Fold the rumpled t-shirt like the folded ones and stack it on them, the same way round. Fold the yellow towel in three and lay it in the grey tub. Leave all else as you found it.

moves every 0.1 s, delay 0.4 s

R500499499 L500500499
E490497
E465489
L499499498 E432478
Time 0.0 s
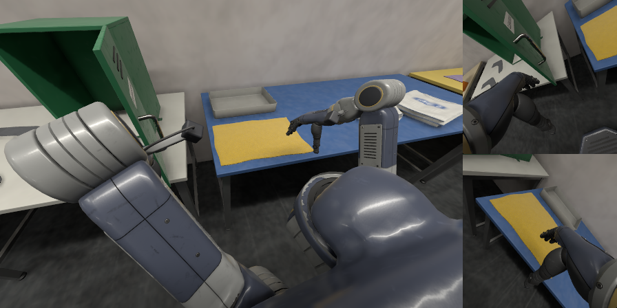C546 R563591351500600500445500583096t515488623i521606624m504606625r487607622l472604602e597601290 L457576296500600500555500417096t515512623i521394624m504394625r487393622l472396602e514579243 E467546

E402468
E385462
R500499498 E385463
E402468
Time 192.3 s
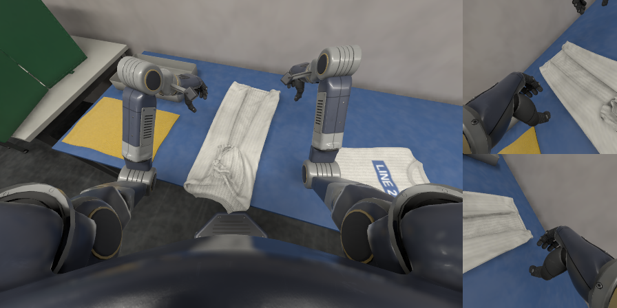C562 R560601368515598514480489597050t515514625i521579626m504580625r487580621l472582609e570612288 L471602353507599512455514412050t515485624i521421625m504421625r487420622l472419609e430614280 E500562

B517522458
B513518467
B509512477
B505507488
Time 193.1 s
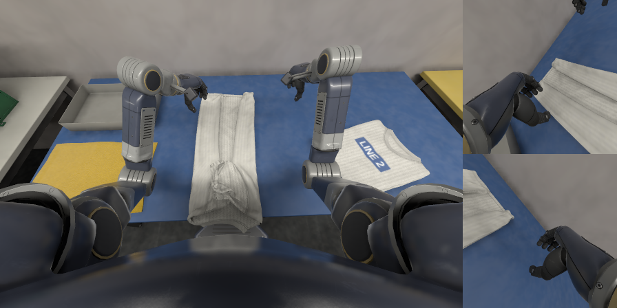C562 R560601368515598514480489597050t515514625i521579626m504580625r487580621l472582609e570612288 L471602353507599512455514412050t515485624i521421625m504421625r487420622l472419609e430614282 E500562

hold
hold
hold
hold
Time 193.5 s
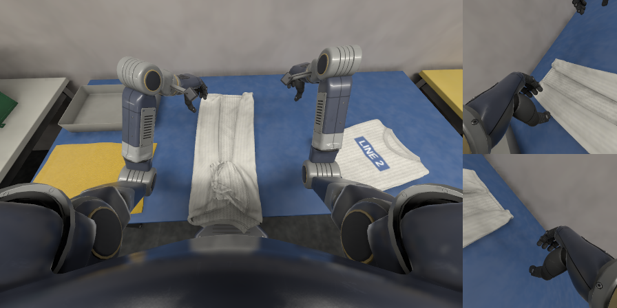C562 R560601368515598514480489597050t515514625i521579626m504580625r487580621l472582609e569612288 L471601353507599513455514412050t515485624i521421625m504421625r487420622l472419609e429614283 E500562

R489505508500500501500t500499500i500501500l500501500 L499505511500498500500t500501500m500499500r500499500l500499500
R478512517499499503500i500502500m500501500r500501500 L497512524499496500500t500502500i500499500r500498500l500498500
R474514520499499503500t500499500l500501500 L496515530499495500500m500499500
R475514520499499503500t500498500i500502500m500502500r500502500l500501500 L496514530500495501500t500502500i500498500m500499500
R475513519500499503500l500501500 L496513528500495501500m500499500
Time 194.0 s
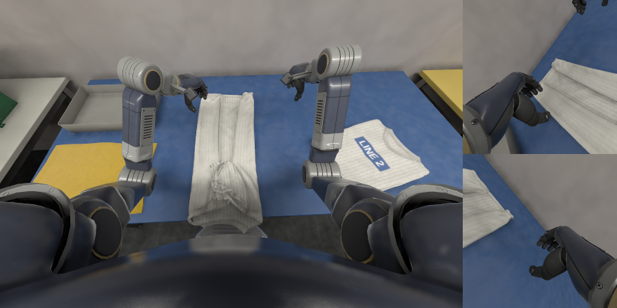C562 R559602369515598514480489597050t515514625i521579626m504580625r487580621l472582609e568612289 L471602354507599513455514412050t515485624i521421625m504421625r487420622l472418609e429614283 E500562

R476513518500499503500r500502500l500502500 L497513527500495500500t500502500i500498500m500498500r500499500l500499500
R476513519500499503500i500501500m500501500l500501500 L497513527500495500500t500501500
R475513520500499504500t500499500i500501500m500501500l500501500 L497513528500495500500t500501500r500498500l500498500
R475514519499499504500i500501500m500501500r500501500 L496513529499494500500t500501500i500499500m500499500
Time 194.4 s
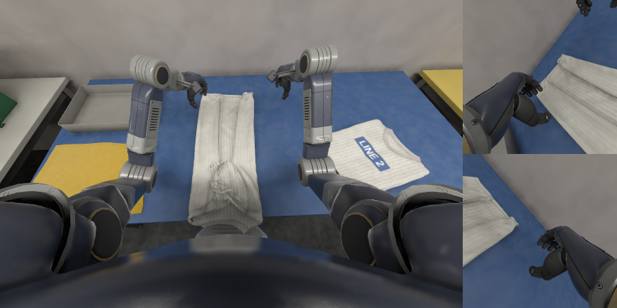C562 R546609379510599512479491597054t515512625i521581626m504581625r487582621l472584609e564610291 L469609369505599511463512408054t515487624i521419625m504419625r487419622l472417609e430612286 E500562

R476513519499499503500t500498500i500502500m500502500r500501500l500501500 L497513528500494501500t500502500i500499500m500499500
R476513519500500503500 L497513528500495501500i500499500m500499500
R475513519500500503500t500498500r500502500l500501500 L497513528500495500500i500498500m500498500r500498500l501499500
R476513519500499503500i500501500m500501500l500501500 L496512528500495500500
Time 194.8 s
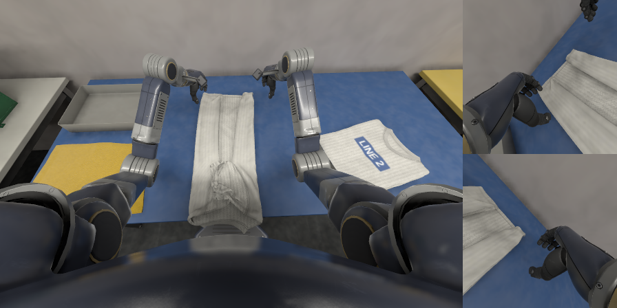C562 R536615387505599510478491597055t515512625i521582626m504582625r487583621l472585609e560608295 L467615380504599510469511405056t515488624i521418625m504418625r487417622l472415609e432608291 E500562

R478512517500499503500 L497512526500496501500m500499500
R486507510 L498507515500497501500
R496501502501500501500
hold
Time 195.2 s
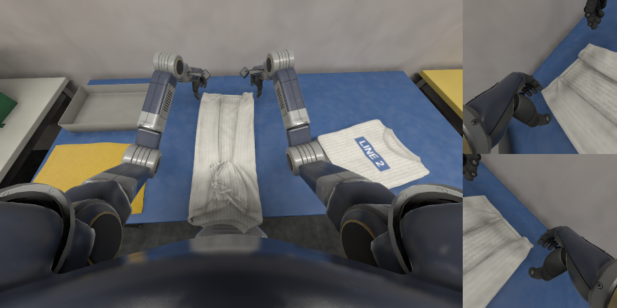C562 R524622397500600508477492597059t515510625i521584626m504584625r487585621l472586609e554603300 L465622395502600508478509403059t515490624i521416625m504416625r487415622l473413609e435603297 E500562

L501499498501500500500
hold
hold
L500499499
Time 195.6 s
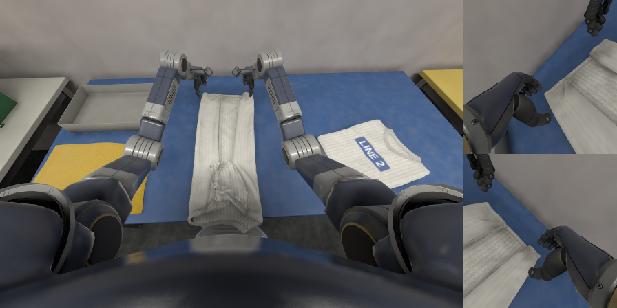C562 R520624400498600509477491597060t515510625i521584626m504584625r487585621l472587609e553601301 L465624399501600508480508402060t515490624i521416625m504416625r487415622l473413609e436601299 E500562

R500499499 L500498499
hold
hold
hold
